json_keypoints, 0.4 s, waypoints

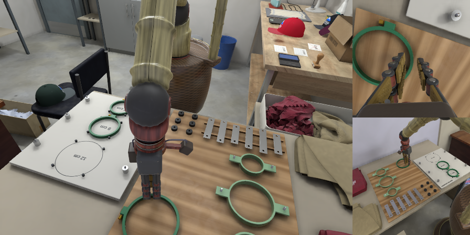R 621 397 58, 1 0 -100, -75 -66 0, 24. Base. Camera 832 615 559, -62 -45 -64, -61 79 4
{"arm": {"points": [619.5, 396.9, 178.0, 637.0, 410.9, 58.2, 604.1, 382.3, 57.9]}, "base": [0.0, 0.0, 0.000]}

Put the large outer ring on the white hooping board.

{"arm": {"points": [620.8, 396.6, 150.4, 638.2, 410.6, 30.5, 605.4, 382.0, 30.3]}, "base": [0.1, 0.0, 0.000]}
